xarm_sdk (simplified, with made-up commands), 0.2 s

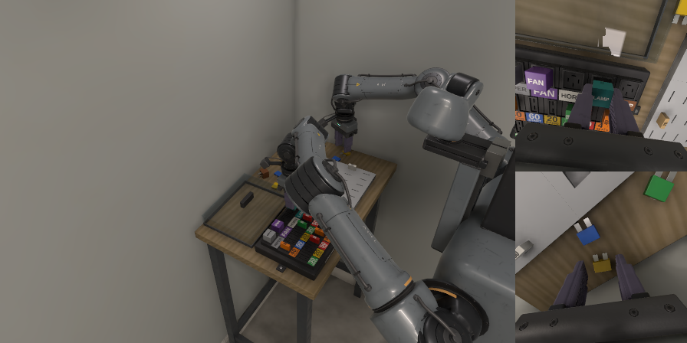R 606 -443 47, -2 -4 -100, 94 -34 0, 42. L 553 -51 87, 0 0 -100, 11 -99 0, 27. Base. Camera 21 652 948, 53 -55 -64, -76 -65 -7
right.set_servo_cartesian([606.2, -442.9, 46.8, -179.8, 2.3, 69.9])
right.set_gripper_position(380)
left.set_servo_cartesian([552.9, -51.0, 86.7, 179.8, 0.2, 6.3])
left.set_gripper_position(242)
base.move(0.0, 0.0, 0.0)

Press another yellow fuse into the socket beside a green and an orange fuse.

right.set_servo_cartesian([606.0, -442.9, 29.8, -179.7, 2.4, 69.9])
left.set_servo_cartesian([551.9, -51.4, 81.6, 179.8, 0.2, 6.3])
left.set_gripper_position(0)
